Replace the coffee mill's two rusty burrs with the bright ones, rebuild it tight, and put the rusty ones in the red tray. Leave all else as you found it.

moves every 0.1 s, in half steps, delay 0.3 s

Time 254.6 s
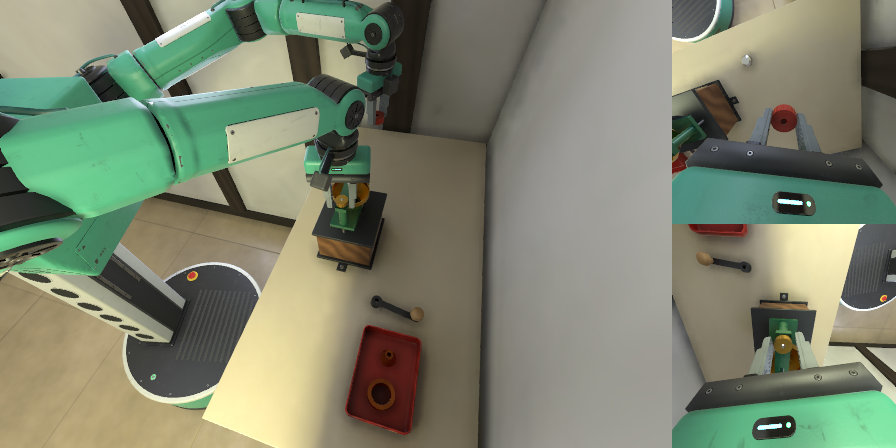C553 R494616350500600500400500496033e431535285 L518619427500600500570500571034e436569472

R496498497500380500500
R496498497500380500500e514530490
R496498499500378500500
R498498500500378500500
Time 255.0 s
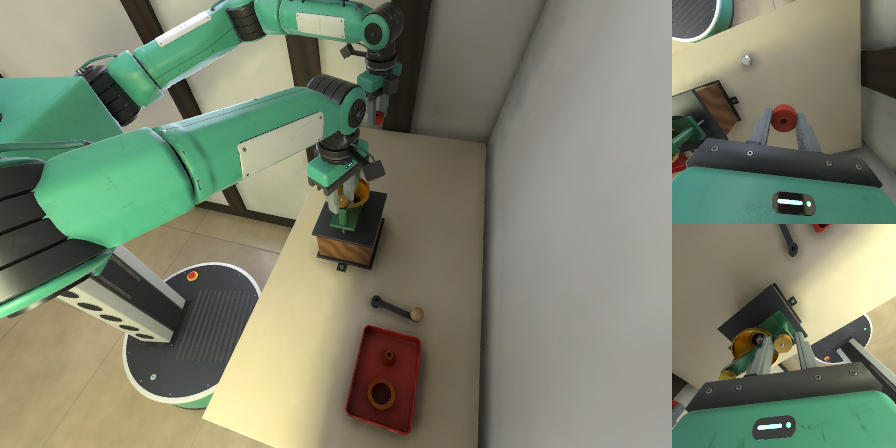C553 R494616350500600500450500413033e435543279 L518619427500600500570500571034e436569472

R498500500502380500500
R498498498502378500500
R498498498500378500500e509526495
R496498497500378500500
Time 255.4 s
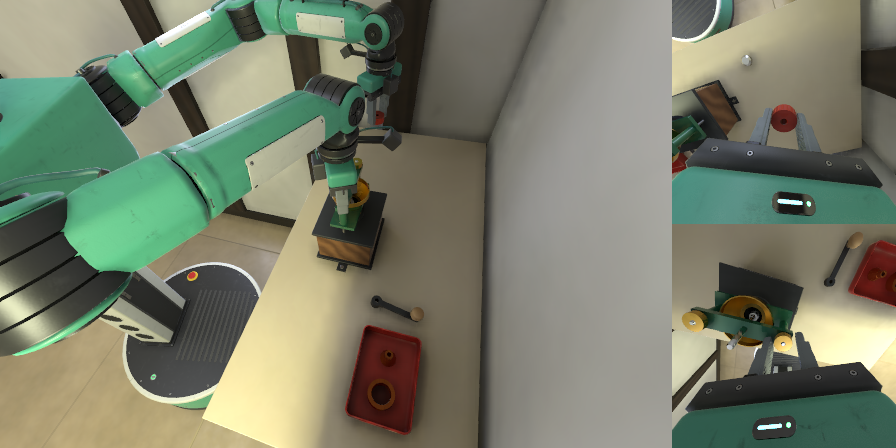C553 R494616350500600499526499403033e437547277 L518619427500600500570500571034e436569472

R496498499500378500500
R498498498500380500500
R498498498500380500500e508522499
R496498497500380500500
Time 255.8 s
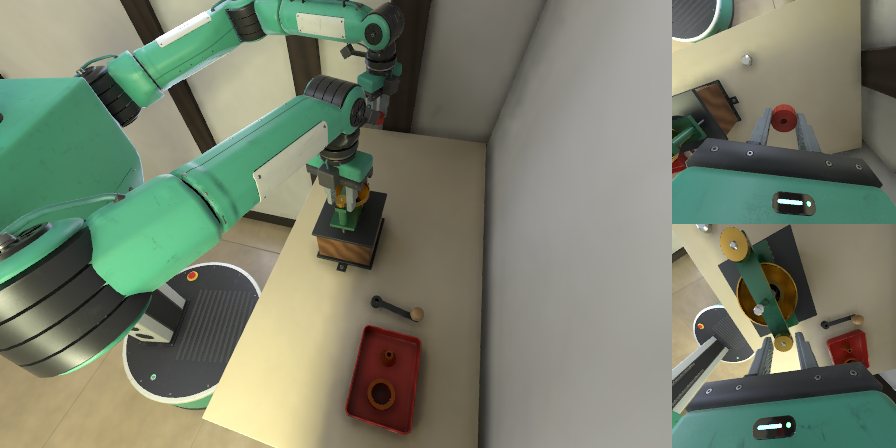C553 R494616350500600500592500460033e439553275 L518619427500600500570500571034e436569472

R496498497500378500500
R498498498500378500500
R498500498500378500500e508520503
R498498500500378500500
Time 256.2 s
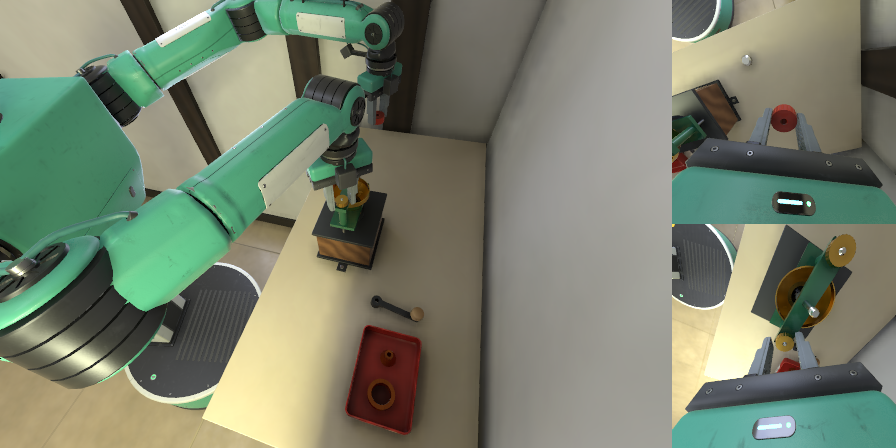C553 R494616350500600500589500546033e440558274 L518619427500600500570500571034e436569472

R496498499500380500500
R496498497500380500500
R498498498500386500500
R498498498498428500500
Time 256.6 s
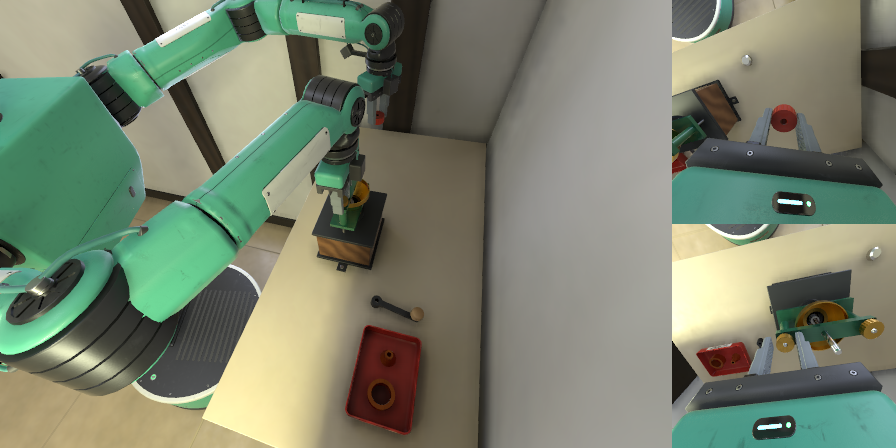C553 R494616350500600500519500598033e442562273 L518619427500600500570500571034e436569472

R498500500498474500500
R496498499500496500500
hold
R498498498500508500467
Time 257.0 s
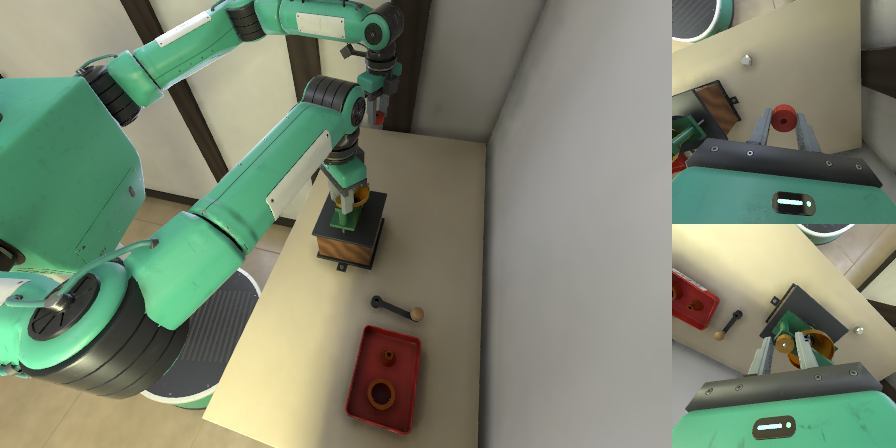C553 R494616350500600500447500585033e442565272 L518619427500600500570500571034e436569472

R498498498500548500500e499488508
R498498498500592500500
R498498498500612498500
R499498496500616498500
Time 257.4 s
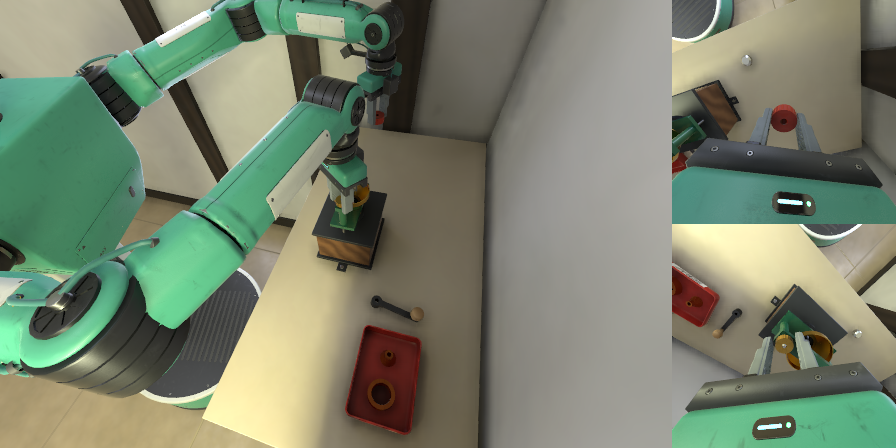C553 R494616350500600500447500585032e442565273 L518619427500600500570500571034e436569472

R499498496500616498500
R499498496500616500500
R499498496500616500500e496482510
R497498493500618498500
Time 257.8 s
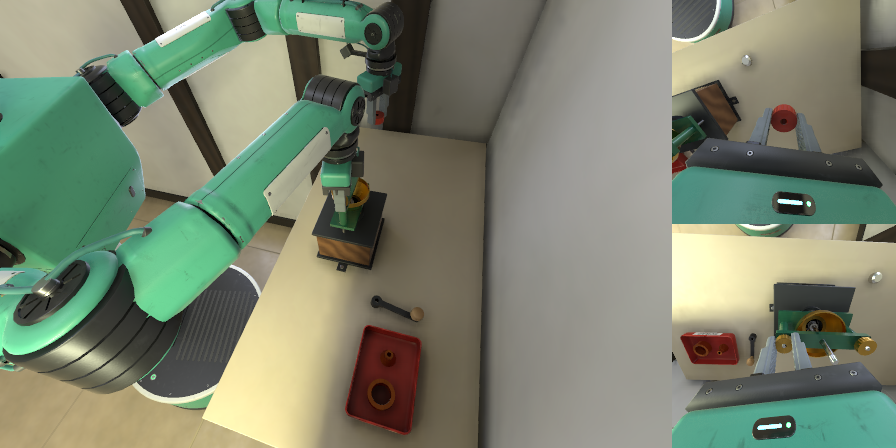C553 R494616350500600500519500598022e442562273 L518619427500600500570500571034e436569472

R497498493500618498500
R497498493500616500500
R497498493500616500500
R495498493500616500500e494478511
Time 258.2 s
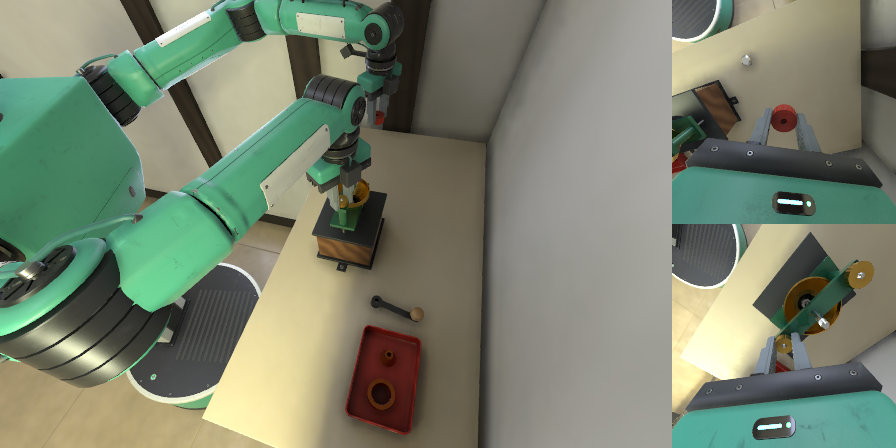C553 R494616351500600500587500550022e441558274 L518619427500600500570500571034e436569472

R495498493500618500500
R495498493498618500500
R493498493498616500500
R493498493498616500500
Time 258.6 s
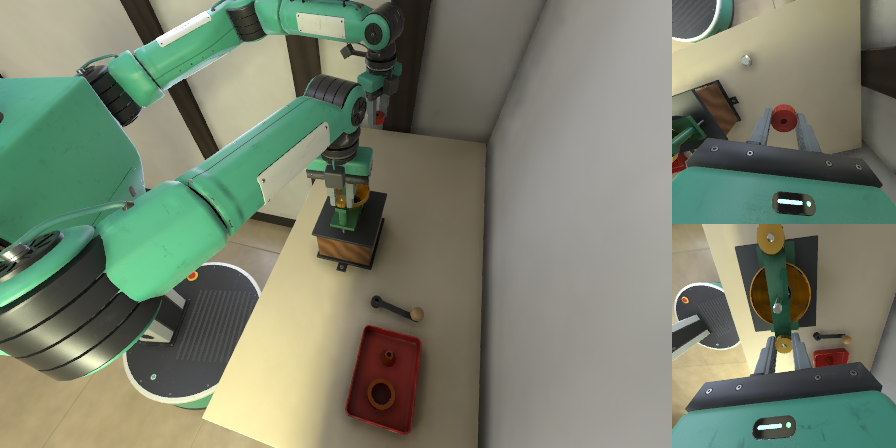C553 R495616351500600500594500467022e439554275 L518619427500600500570500571034e436569472

R493498493498616500500e493476517
R493498495500616500500e491474519
R493498495500616500500
R493500495500616500500
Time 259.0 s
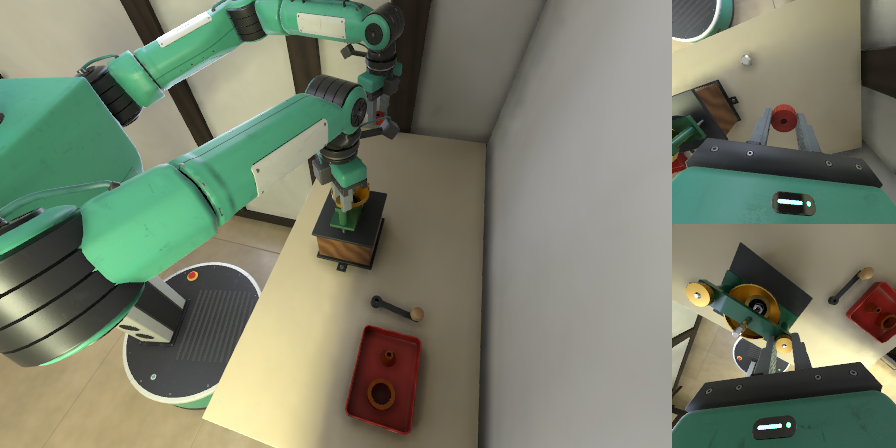C553 R495616351500600500537500407022e438549277 L518619427500600500570500571034e436569472

R493500495500616500500
R492500497500616500500
R492500497500618500500e489474529
R492500497500616500500e489474531
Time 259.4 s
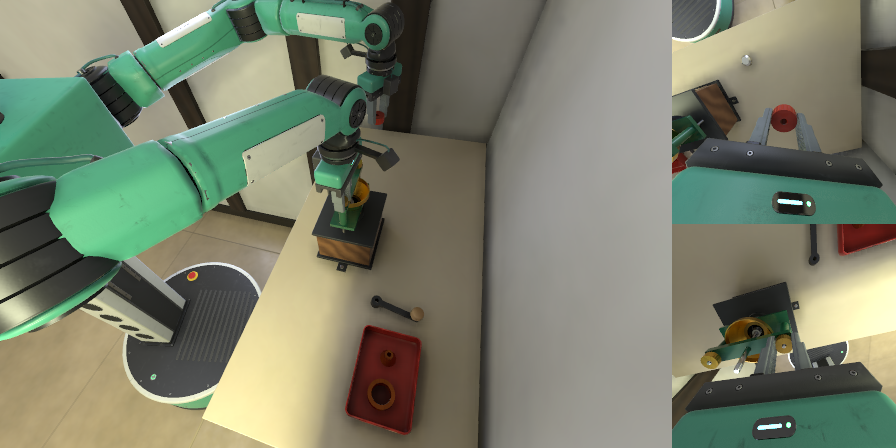C553 R495616350500600500453501412022e435543279 L518619427500600500570500571034e436569472

R494500497500616500500e489476531
R494500497500600500512
R494500497500520500500
R498498498500430500500
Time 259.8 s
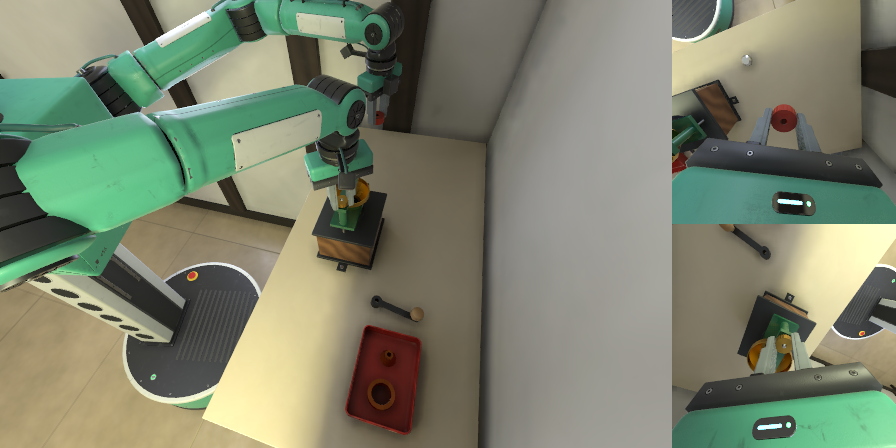C553 R495616350500600500401500488022e431535285 L518619427500600500570500571034e436569472

R498498498500386502500
R498498498500380500500
R498498500500380500500
R496498497500378500500e517532487
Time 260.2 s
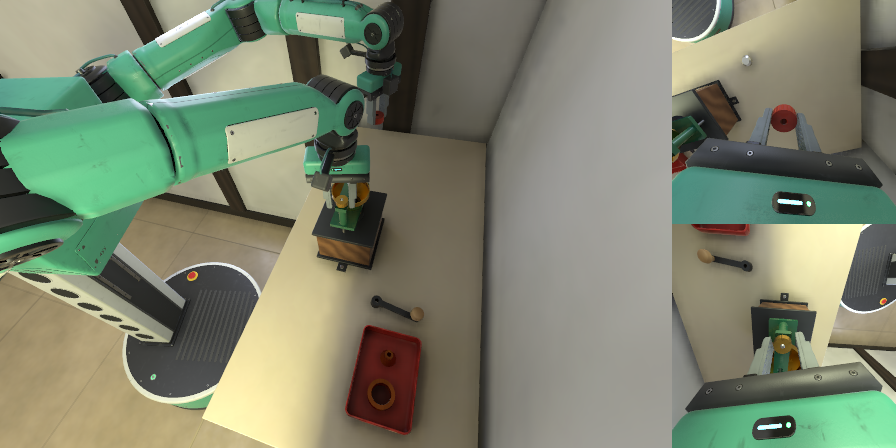C553 R494616350500600500400500494034e431536285 L518619427500600500570500571034e436569472

R496500497500378500500
R496498497500378500500
R498498498500378500500
R498498498500378500500
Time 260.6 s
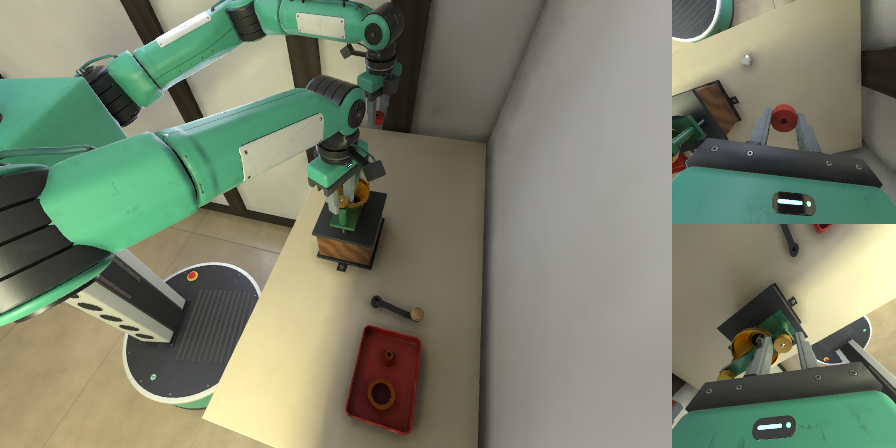C553 R494617350500600500451500413034e435544279 L518619427500600500570500571034e436569472

R498498500500380500500e511528494
R496498499500380500500
R496498499500378500500
R498500498500378502500
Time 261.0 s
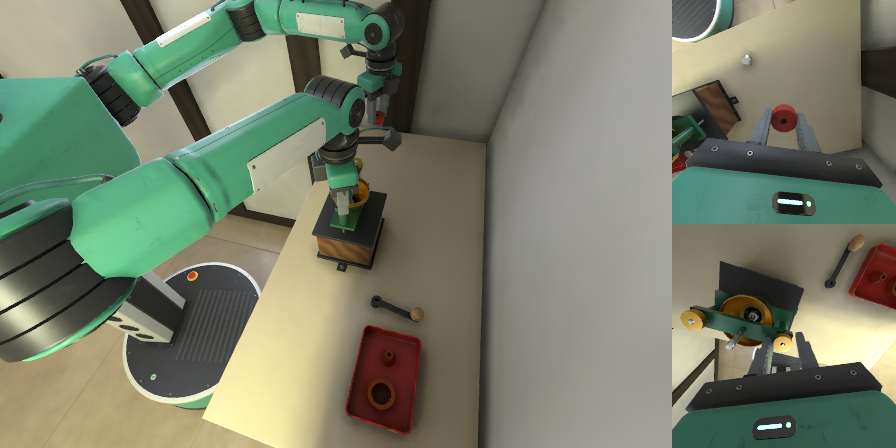C553 R494617350500600500528500404034e437549277 L518619427500600500570500571034e436569472

R498498498500378502500e509526497
R498498498500380500500
R496498497500378500500
R496498497500378500500
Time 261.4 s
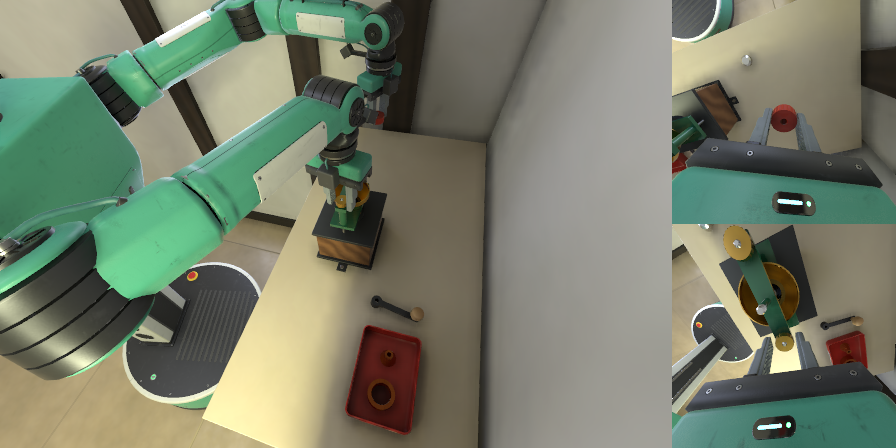C553 R494617350500600500592500462034e439554275 L518619427500600500570500571034e436569472

R498498498502378500500e506520499
R498500498500380500500
R498498500500378500500
R496498499500378500500
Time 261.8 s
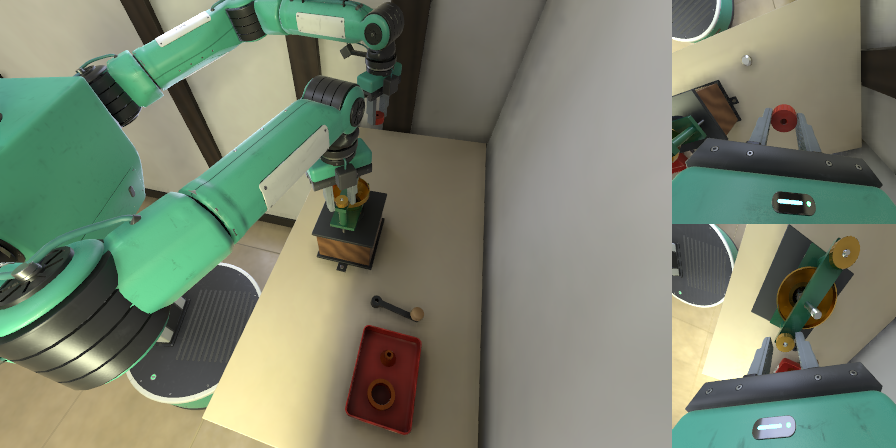C553 R494616350500600500582500558034e441559273 L518619427500600500570500571034e436569472

R496498497500380500500
R498498498498378500500e505516505
R498498498498378500500
R496498499500396500466
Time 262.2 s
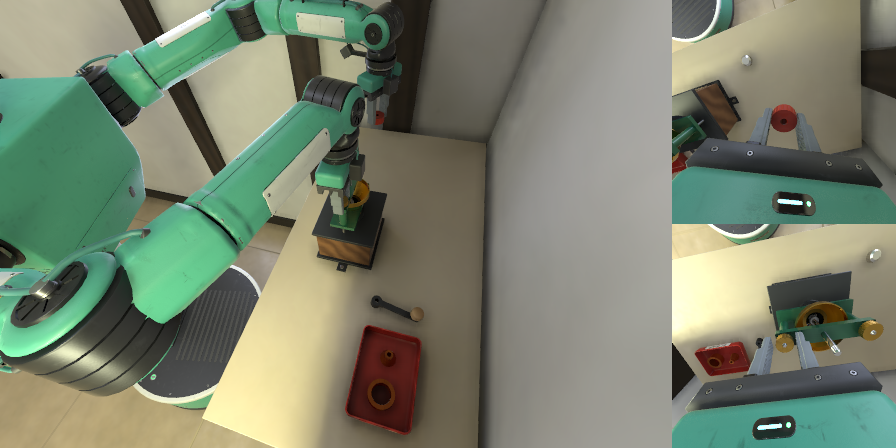C553 R494617350500600500506500600034e442564272 L518619427500600500570500571034e436569472

R496500499500478500500
R498498498500568500500
R498498498500612500500e498484510
R498498498500622500500
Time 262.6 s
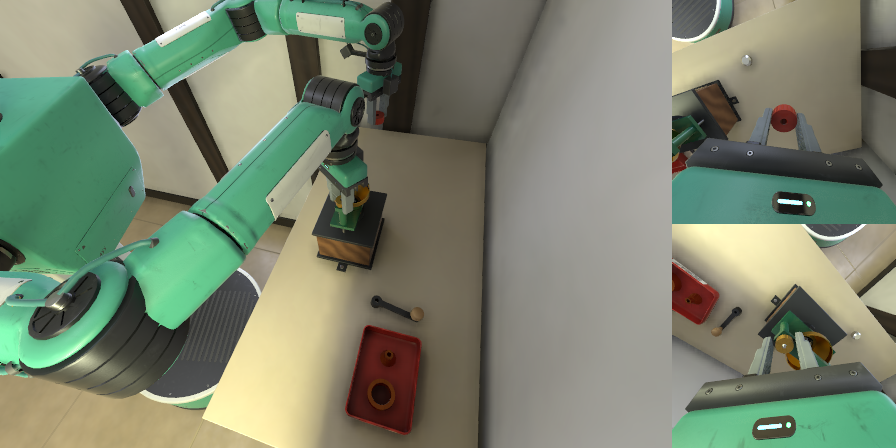C553 R494617350500600500435500576023e443566272 L518619427500600500570500571034e436569472

R499498496500622500500
R499498496500622500500
R499498496500622500500
R499498494500622500500e495480507
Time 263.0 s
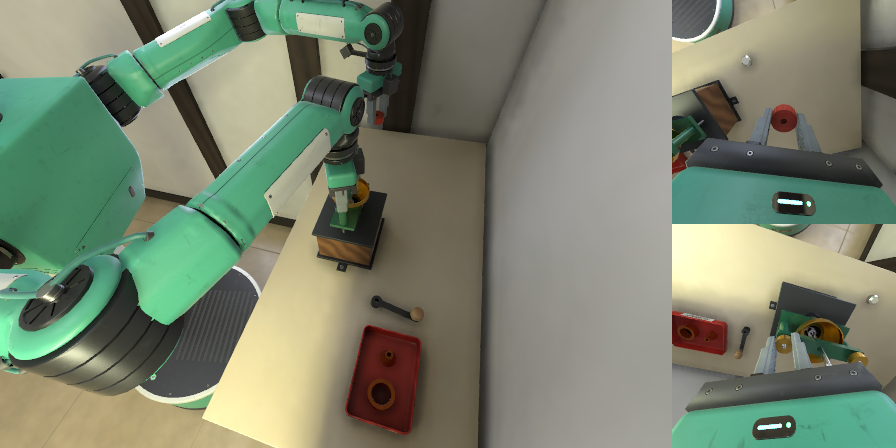C553 R494617350500600500498500600022e442563273 L518619427500600500570500571034e436569472

R499498494500622500500
R497498493500622500500
R497498493498622500500
R497500493498624500500
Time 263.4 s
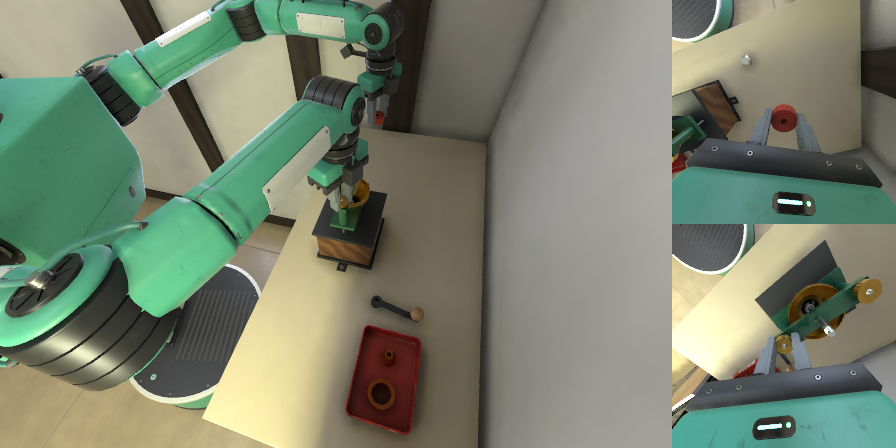C553 R494617351500600500577500564022e441559274 L518619427500600500570500571034e436569472

R495500493498622500500e494478511
R495500491498622500500
R493500493498622500500
R493500493498624500500
